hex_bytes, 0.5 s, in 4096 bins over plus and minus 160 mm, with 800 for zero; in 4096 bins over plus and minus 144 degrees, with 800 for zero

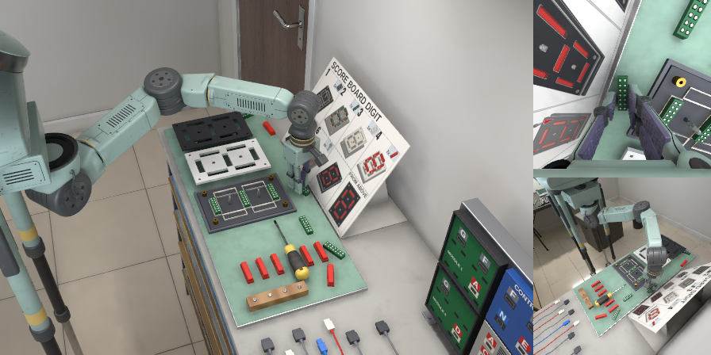R 93 1078 1168, 0 100 0, -75 0 -66, 19. Base. Camera 1115, 0 67 74, 100 0 0

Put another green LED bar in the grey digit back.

800800800800800800EB5800800800
